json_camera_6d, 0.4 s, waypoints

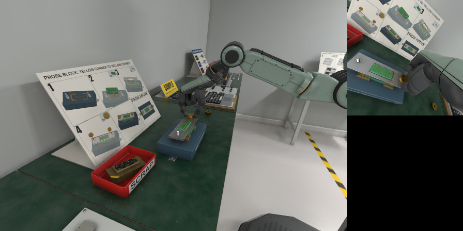R 67 -7 682, -3 92 40, -86 -23 46, 10, tips 12 36 147, 21 76 150, 8 54 76, -13 52 68. Camera 353, 3 -91 -40
{"arm": {"position": [0.067, -0.007, 0.682], "rotation": [-0.515, 0.327, -0.792, -0.856, -0.228, 0.463], "gripper": 0.010, "thumb": [0.012, 0.036, 0.147], "index": [0.021, 0.076, 0.150], "middle": [0.008, 0.054, 0.076], "ring": [-0.013, 0.052, 0.068]}}

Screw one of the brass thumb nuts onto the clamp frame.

{"arm": {"position": [0.069, -0.007, 0.682], "rotation": [-0.830, 0.203, -0.519, -0.557, -0.349, 0.754], "gripper": 0.000, "thumb": [0.026, 0.061, 0.139], "index": [0.025, 0.051, 0.140], "middle": [0.008, 0.054, 0.075], "ring": [-0.013, 0.052, 0.068]}}
